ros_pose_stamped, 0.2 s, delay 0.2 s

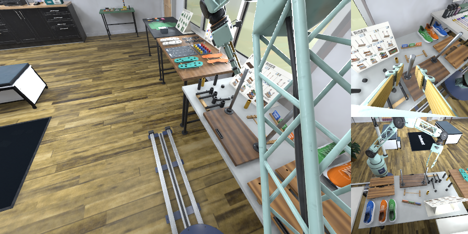R 826 408 364, 17 -57 -80, -96 -29 0, 45. Base. Head 37 48. Camera 43 258 731, 53 41 -74, 61 -80 0
pose: {position: {x: 0.8259, y: 0.4084, z: 0.3642}, orientation: {x: 0.764, y: -0.564, z: 0.250, w: 0.188}}
gripper: {position: 0.0451}
base: {forward: 0.0000, left: 0.0000, turn_left: 0.000}
head: {pan: 0.651, tilt: 0.836}

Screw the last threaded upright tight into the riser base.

pose: {position: {x: 0.8307, y: 0.3815, z: 0.4076}, orientation: {x: 0.829, y: -0.551, z: 0.077, w: 0.053}}
base: {forward: 0.0000, left: 0.0001, turn_left: 0.000}
head: {pan: 0.649, tilt: 0.837}
